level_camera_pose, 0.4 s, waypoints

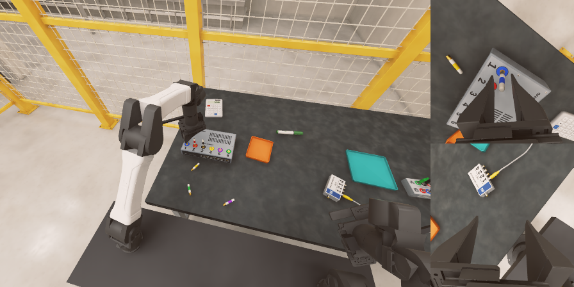R 423 515 119, 32 85 43, 28 35 -89, 75. L -139 613 498, 0 100 -2, -46 1 89, 27. Camera 699, 0 79 61, 100 0 0
R606629280532585543528535411075 L465653375500600498454501589027

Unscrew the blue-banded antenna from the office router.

L465653376500600499538501593027
